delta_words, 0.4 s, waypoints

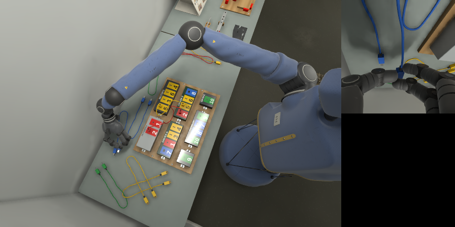R -338 1087 183, 7 80 -59, 97 -18 -13, 0, tips 0 -12 158, 15 18 164, -15 -1 157. Base. Camera 2005, -5 95 32, 100 5 0

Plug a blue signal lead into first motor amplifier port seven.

R left 4 up 52 near 67 tipaway 1 ccw 10 tipleft 17t500509495i500485492m500498500 B500500500
